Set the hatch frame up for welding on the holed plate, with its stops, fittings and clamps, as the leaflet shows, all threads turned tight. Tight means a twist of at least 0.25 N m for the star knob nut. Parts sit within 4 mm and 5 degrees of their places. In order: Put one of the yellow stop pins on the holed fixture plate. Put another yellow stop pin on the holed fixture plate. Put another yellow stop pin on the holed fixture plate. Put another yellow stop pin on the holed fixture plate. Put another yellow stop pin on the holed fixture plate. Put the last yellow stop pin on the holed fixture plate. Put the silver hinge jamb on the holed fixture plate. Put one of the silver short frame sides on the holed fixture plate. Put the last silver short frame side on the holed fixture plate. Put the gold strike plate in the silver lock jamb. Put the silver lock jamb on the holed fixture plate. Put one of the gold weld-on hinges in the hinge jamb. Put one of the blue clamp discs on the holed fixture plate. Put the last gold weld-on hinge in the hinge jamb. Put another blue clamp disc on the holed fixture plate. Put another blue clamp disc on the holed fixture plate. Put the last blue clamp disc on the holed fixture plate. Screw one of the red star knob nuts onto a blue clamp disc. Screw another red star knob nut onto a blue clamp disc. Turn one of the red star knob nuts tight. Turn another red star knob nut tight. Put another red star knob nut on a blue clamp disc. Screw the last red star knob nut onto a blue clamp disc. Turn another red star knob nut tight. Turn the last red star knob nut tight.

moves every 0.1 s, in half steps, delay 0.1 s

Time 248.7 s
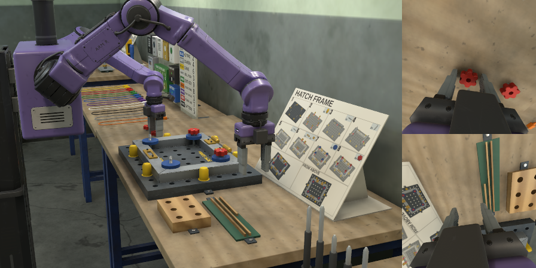C517 R535619553500600500406500466054e466516550 L451645735500600500445500584054e379549749

hold
L500500500500500500474
hold
hold
hold
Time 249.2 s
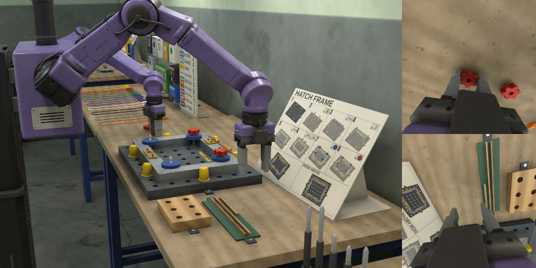C517 R534619553500600500406500466054e466516550 L451645735500600500445500584037e379549749

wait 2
L499484499
L499466496
L504432480500494500500
L509404459500488500500
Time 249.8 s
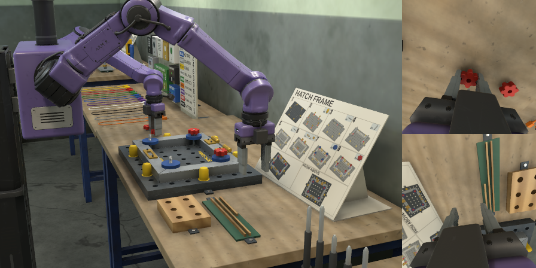C517 R535619553500600500406500466054e466516550 L451641734500600500445500583037e378548749

L514382424500476500500
L520378392500464500500
L525394362500454500500
L529420343499448501500
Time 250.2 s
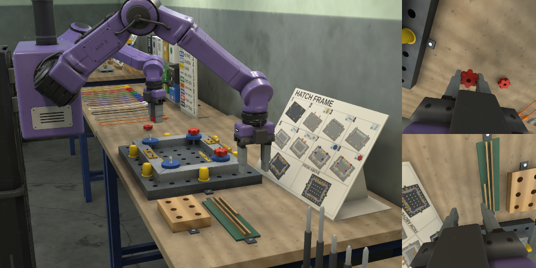C517 R534619553500600500406500466054e466516550 L453626723501600500435500576037e377544749

L529452331499446501500
L531476327499444501500
L531492324497444500500
L532498323497444500500
